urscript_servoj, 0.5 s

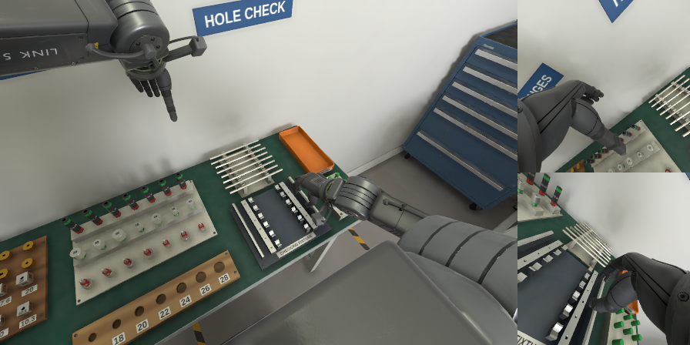R joints -39 48 11 138 19 -52 36, 361 -310 932, 17 0 -99, 99 1 17, 36, tips 13 14 105, 20 62 106, 5 65 105, -8 34 56, -18 33 50. L joints 120 6 -110 84 -95 69 -99, 562 -64 1198, 0 0 -100, -100 0 0, 81, tips 13 10 103, 18 -89 104, 3 -90 105, -11 -90 102, -24 -88 86. Torso joints 813. Base. Head -29 52. Camera 119 -38 1477, 54 -30 -79, -48 -88 0
servoj([-0.6720, 0.8434, 0.1852, 2.4036, 0.3249, -0.9100, 0.6212]) # right
rq_move(140) # right
set_thumb([0.013, 0.014, 0.105]) # right
set_index([0.020, 0.062, 0.106]) # right
set_middle([0.005, 0.065, 0.105]) # right
set_ring([-0.008, 0.034, 0.056]) # right
set_little([-0.018, 0.033, 0.050]) # right
servoj([2.0977, 0.0962, -1.9226, 1.4731, -1.6594, 1.2000, -1.7270]) # left
rq_move(0) # left
set_thumb([0.013, 0.010, 0.103]) # left
set_index([0.018, -0.089, 0.104]) # left
set_middle([0.003, -0.090, 0.105]) # left
set_ring([-0.011, -0.090, 0.102]) # left
set_little([-0.024, -0.088, 0.086]) # left
set_torso([0.813])
set_base([0.000, 0.000, 0.0000])
set_head([-0.4985, 0.9009])

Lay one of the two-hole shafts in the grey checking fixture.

servoj([-0.7700, 0.4447, 0.1340, 2.3142, -0.1053, -0.3684, 0.5561]) # right
rq_move(210) # right
set_thumb([0.013, 0.025, 0.104]) # right
set_index([0.020, 0.051, 0.105]) # right
set_middle([0.005, 0.052, 0.105]) # right
set_ring([-0.008, 0.034, 0.055]) # right
servoj([2.0965, 0.0945, -1.9231, 1.4704, -1.6598, 1.1995, -1.7278]) # left
